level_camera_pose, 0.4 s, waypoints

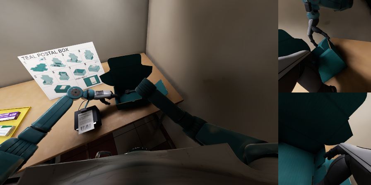R 37 486 359, 2 100 8, 20 -8 98, 92, tips 13 -7 124, 21 97 127, 4 103 126. L -175 539 322, 30 95 12, -87 32 -37, 37, tips 15 -12 125, 14 -90 124, 8 -39 68. Base. Head -6 54. Camera 1415, 0 81 59, 100 0 0
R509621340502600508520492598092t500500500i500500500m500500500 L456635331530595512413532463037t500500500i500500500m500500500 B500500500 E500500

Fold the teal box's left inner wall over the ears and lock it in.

R509621340502600508520492598068t502507501i500499499m500498500 L456636330529595512411531466022i503537497m498486514
